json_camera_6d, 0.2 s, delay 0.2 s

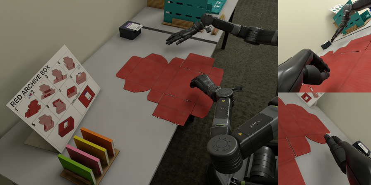R 273 -288 1483, -18 77 61, -97 -5 -22, 28, tips 56 104 75, 27 143 97, 4 150 106, -18 145 97, -39 123 85. L 302 -36 1182, -18 20 96, 37 92 -12, 0, tips 15 -42 124, 21 -52 126, 4 -51 125, -12 -51 122, -28 -53 109. Base. Camera 1647, -3 -72 -69
{"right": {"position": [0.273, -0.288, 1.483], "rotation": [0.140, 0.633, -0.761, -0.974, -0.051, -0.221], "gripper": 0.028, "thumb": [0.056, 0.104, 0.075], "index": [0.027, 0.143, 0.097], "middle": [0.004, 0.150, 0.106], "ring": [-0.018, 0.145, 0.097], "little": [-0.039, 0.123, 0.085]}, "left": {"position": [0.302, -0.036, 1.182], "rotation": [0.911, -0.337, 0.237, 0.372, 0.920, -0.123], "gripper": 0.000, "thumb": [0.015, -0.042, 0.124], "index": [0.021, -0.052, 0.126], "middle": [0.004, -0.051, 0.125], "ring": [-0.012, -0.051, 0.122], "little": [-0.028, -0.053, 0.109]}, "base": [0.000, 0.000, 0.000]}

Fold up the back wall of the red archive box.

{"right": {"position": [0.260, -0.292, 1.513], "rotation": [0.307, 0.630, -0.713, -0.909, -0.028, -0.416], "gripper": 0.028, "thumb": [0.056, 0.104, 0.075], "index": [0.027, 0.143, 0.097], "middle": [0.004, 0.153, 0.102], "ring": [-0.018, 0.145, 0.097], "little": [-0.039, 0.123, 0.085]}, "left": {"position": [0.335, -0.030, 1.232], "rotation": [0.950, -0.243, 0.194, 0.251, 0.968, -0.018], "gripper": 0.000, "thumb": [0.015, -0.046, 0.122], "index": [0.021, -0.050, 0.125], "middle": [0.005, -0.050, 0.125], "ring": [-0.012, -0.052, 0.122], "little": [-0.028, -0.054, 0.109]}, "base": [0.000, 0.000, 0.000]}
